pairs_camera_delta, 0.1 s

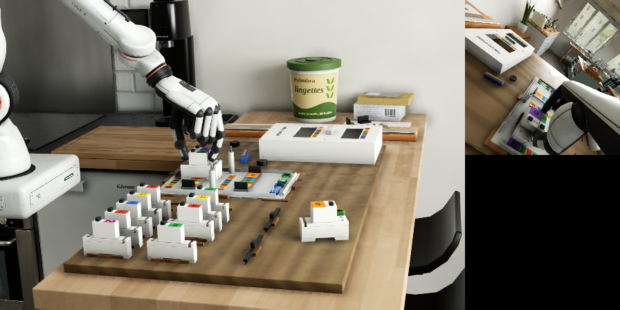R -80 -4 1848, 3 97 26, 97 4 -26, 26, tips 21 34 176, 22 99 178, 9 64 89, -15 61 80, -32 59 72. Base. Camera 544, -4 -97 -25

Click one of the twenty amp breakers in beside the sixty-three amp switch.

position x=+0 y=-1 z=+0 rotation rx=+0.0 ry=+0.0 rz=+0.1 grip=+1 thumb thumb_x=+0 thumb_y=+0 thumb_z=+0 index index_x=+0 index_y=+2 index_z=+0 middle middle_x=+0 middle_y=+0 middle_z=+0 ring ring_x=+0 ring_y=+0 ring_z=+0 little little_x=+1 little_y=+0 little_z=+0 | base forward=+0 left=+0 turn_left=+0.0
